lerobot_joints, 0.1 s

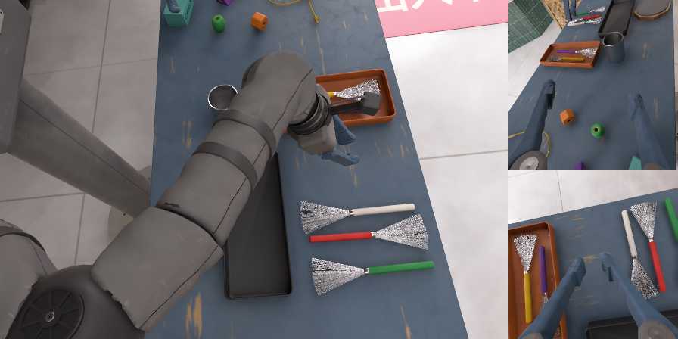R joints 91 37 -106 95 -141 75 54, 669 -197 908, 49 -5 -87, -10 -99 0, 28. L joints -13 71 2 130 113 -52 124, 423 228 965, 38 -74 -56, -89 -13 -44, 124. Camera 518 -441 1484, -5 38 -93, 98 -14 -11
{"right_j1.pos": 91.1, "right_j2.pos": 37.5, "right_j3.pos": -106.0, "right_j4.pos": 95.4, "right_j5.pos": -141.2, "right_j6.pos": 75.0, "right_j7.pos": 53.5, "right_grip.pos": 22, "left_j1.pos": -12.7, "left_j2.pos": 71.0, "left_j3.pos": 2.3, "left_j4.pos": 130.0, "left_j5.pos": 113.5, "left_j6.pos": -52.1, "left_j7.pos": 123.7, "left_grip.pos": 100}

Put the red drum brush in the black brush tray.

{"right_j1.pos": 91.8, "right_j2.pos": 44.9, "right_j3.pos": -107.3, "right_j4.pos": 95.7, "right_j5.pos": -137.1, "right_j6.pos": 70.4, "right_j7.pos": 47.5, "right_grip.pos": 22, "left_j1.pos": -12.6, "left_j2.pos": 71.0, "left_j3.pos": 2.1, "left_j4.pos": 130.0, "left_j5.pos": 113.3, "left_j6.pos": -52.1, "left_j7.pos": 123.8, "left_grip.pos": 100}
